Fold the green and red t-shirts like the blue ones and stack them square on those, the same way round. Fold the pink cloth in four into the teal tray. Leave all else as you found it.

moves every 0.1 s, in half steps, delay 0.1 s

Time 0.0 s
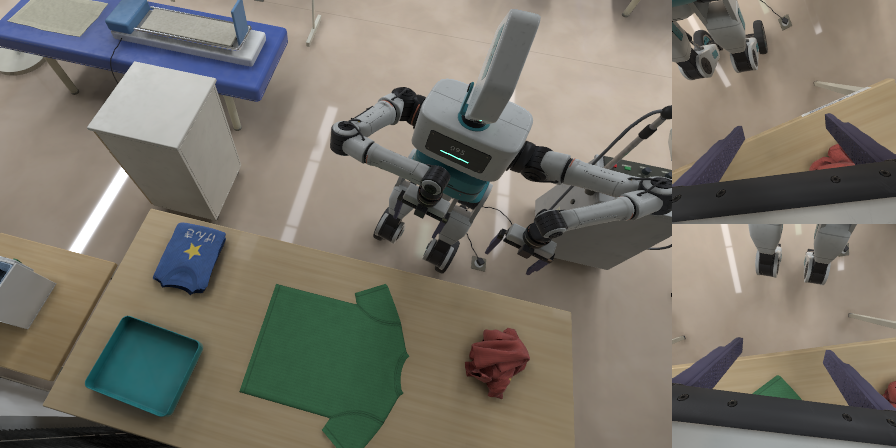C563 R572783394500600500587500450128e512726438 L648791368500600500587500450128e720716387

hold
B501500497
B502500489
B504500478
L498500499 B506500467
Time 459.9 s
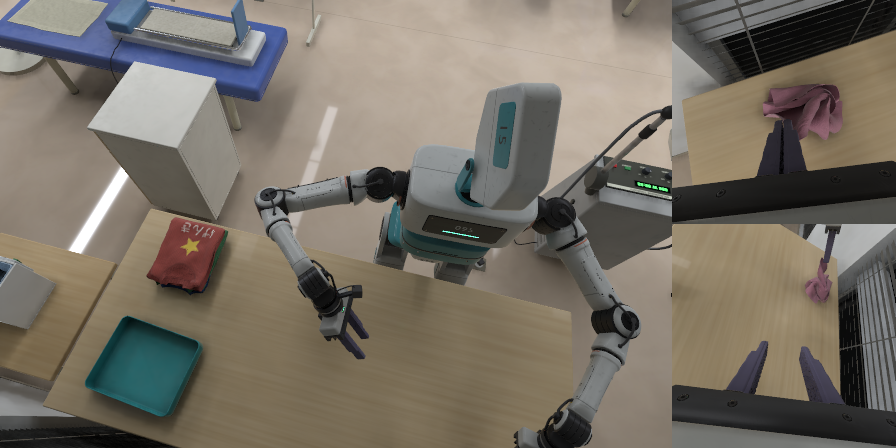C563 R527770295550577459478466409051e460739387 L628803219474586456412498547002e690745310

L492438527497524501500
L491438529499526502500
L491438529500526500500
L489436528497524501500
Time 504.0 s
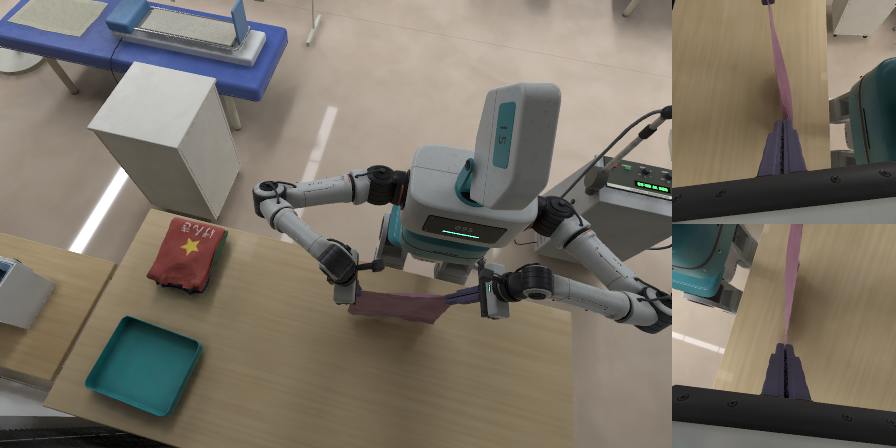C563 R522760328524597505493507400002e462722379 L585760324454588509506493600002e689717309

R498510456496500500500 L498510456497500501500
R496508449e511490470 L497508452497500501500
R497506447497500501500 L497506445496500500500
R497506447496500500500 L497508445
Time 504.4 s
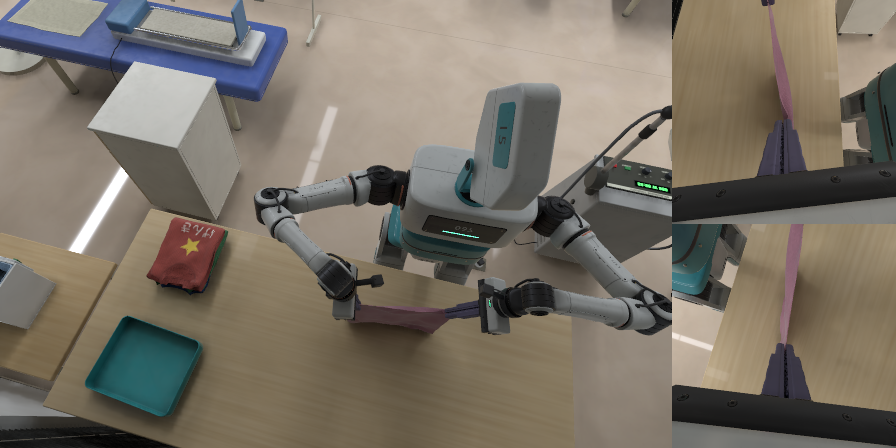C563 R521762317524597503494505400002e464721373 L584762313453588507507495600002e689720309

R496512449496500500500 L496512449496500500500
R496514449496500500500 L495516451496498500500
R496518449496500500500 L496518449496498500500e499506497
R498522450496500500500 L498520450496500500500e496502499
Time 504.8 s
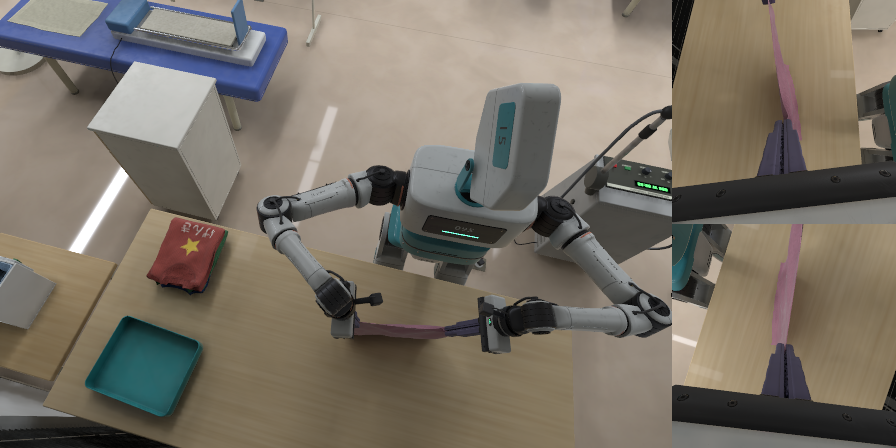C563 R521765306524597500494502400002e467722367 L583765302453588505506498600002e688722308

R497524452494500500500 L497524452494500500500e497512497
R497526452494500500500 L497526452494500500500e493516495
R496530454493500502500 L496530454494500500500e495514496
R496534454493500502500 L496534454496500500500
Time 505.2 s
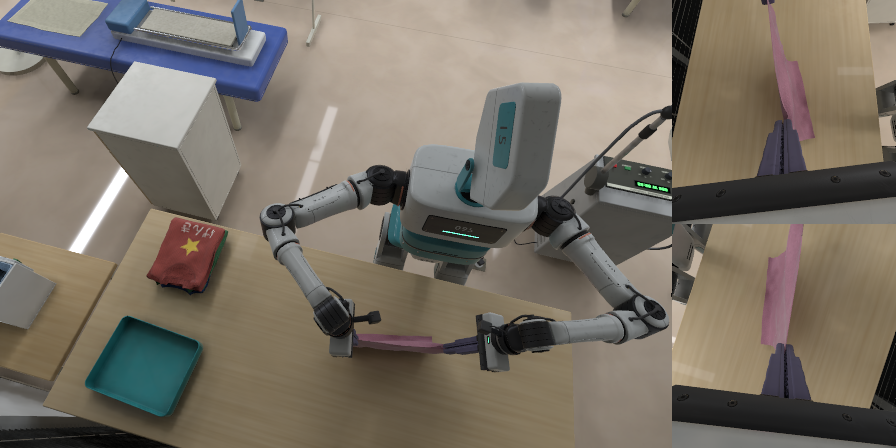C563 R520771296524597496494498400002e469724362 L583771292453588501507502600002e686725307

R496534454494500500500 L496536454495500502500
R496538454494500500500 L498538454493500502500
R497538452491500501500 L498538454491498501500
R497540452491500501500 L497542452492498499500
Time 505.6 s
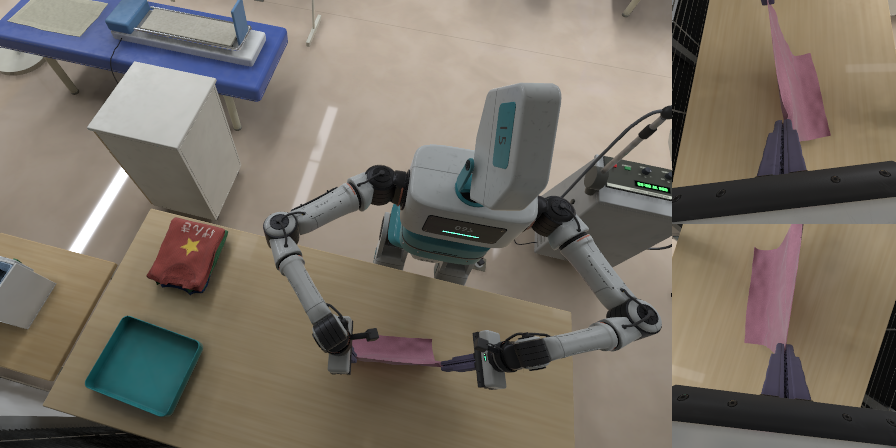C563 R519779285524597492494493400002e471727358 L582779281453588497506506600002e685729306

R496542454491500501500 L497542452492500499500
R496544454491500501500 L496544454491500501500
R496544454491500501500 L496544455491500501500
R496542454491502501500 L498544456491500501500
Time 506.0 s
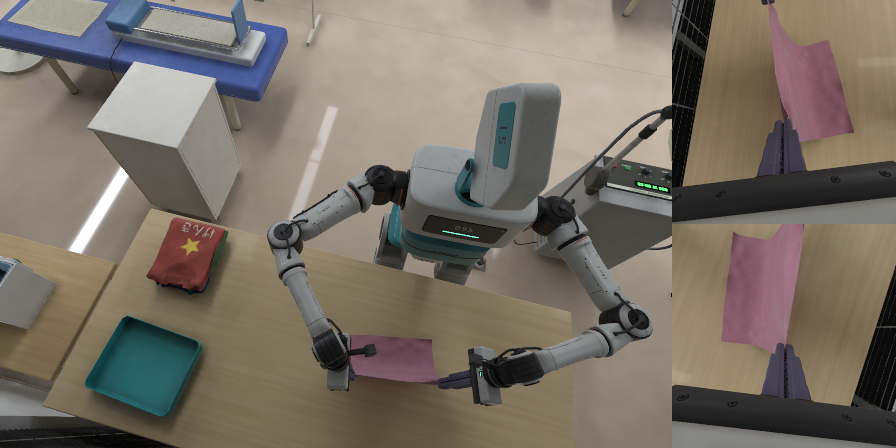C563 R518790274523596486494487401002e474731354 L581790270453588492507513599002e683734305

R498542456491500501500 L498542456491500501500
R497540458491500501500 L499540459491500501500
R496540460491500501500 L498538461491500501500
R497538463491500501500 L497538463491498501500
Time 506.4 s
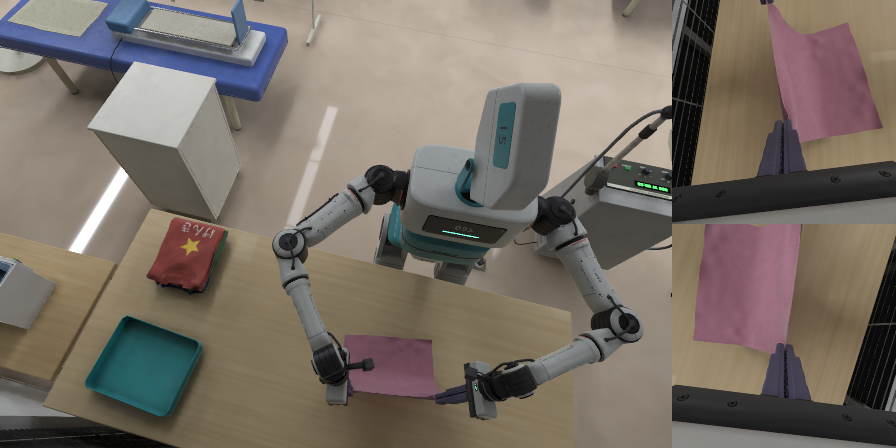C563 R518798266523595481494482402002e477735350 L581798262452587487507518598002e680738305

R499538463491500501500 L497538463491498501500
R497536464491500501500 L498538465494500500500
R497536464491500501500 L498536465494500500500
R496536466493500502500 L498534465491500501500
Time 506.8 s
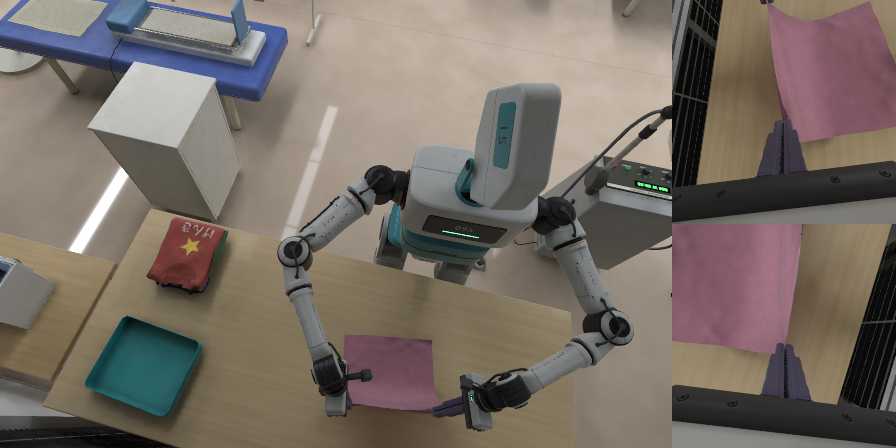C563 R517806258523594475494476403002e480739347 L580806254452586483506523597002e677743304

R498534467494500500500 L498534467491500501500
R499532470491502501500 L499534470491500501500
R498532471491502501500 L498532471
R498526478494500500500 L500526478494500500500
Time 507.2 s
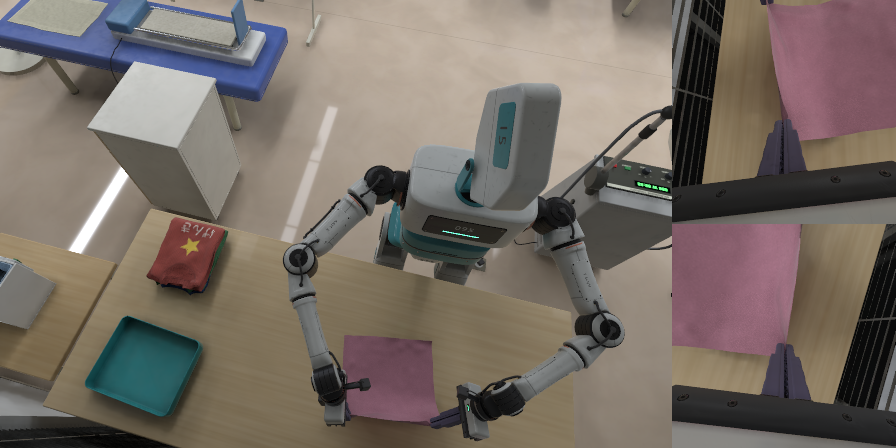C563 R517814251522593470494471405002e484743344 L580814247451585478506529596002e674747304

R499518485496500500500 L500518483
R499508491 L501508492
L499502497
hold
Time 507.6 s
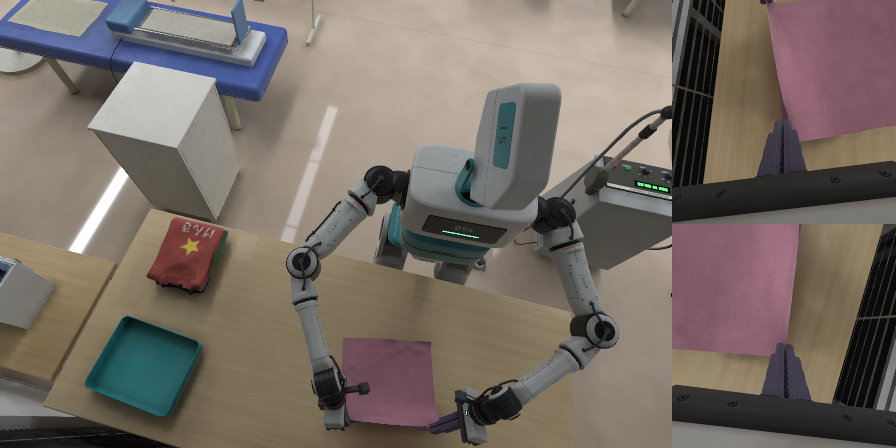C563 R517816249522592468494469405002e485744343 L580816245451584477506530595002e673748304

hold
R499494508498500499500 L501496509497500501500
R501490520496500500500 L501490520
R500484532494500500500 L500484532e523480502
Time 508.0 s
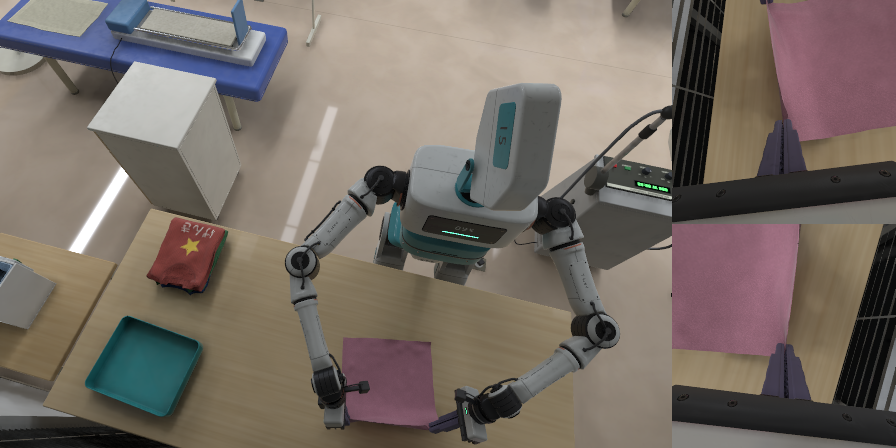C563 R517814252521592466494467406002e483744345 L580815248451584475506531595002e675747304

R501484541494498500500e462486539 L501482541498500499500e525480503
R502486546494498500500 L502484546496500499500
R503488548494500500500 L501490548496500500500
R502494550494500500500 L502496550
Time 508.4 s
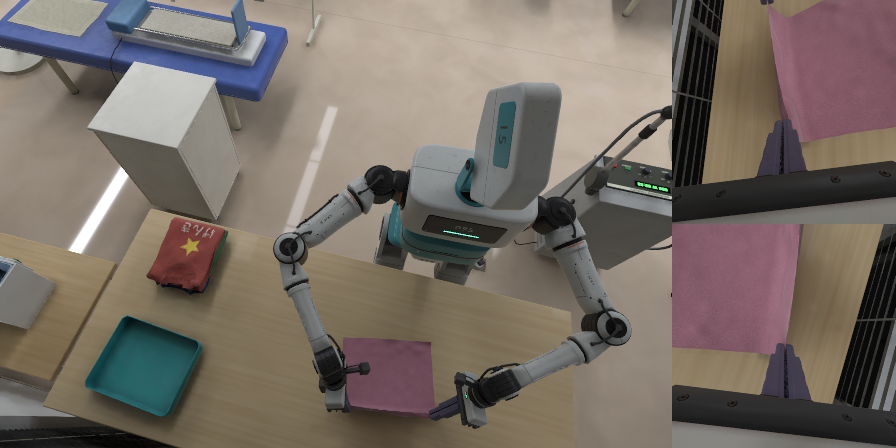C563 R517812261522590462494463407002e474742355 L580812257451583473506534594002e681744306

R500498549494500500500 L501498554497500501500
R501502552494500500500 L502500556496500500500
R502502556494500500500 L503502559496500500500
R502504556494500500500 L502504561496500500500
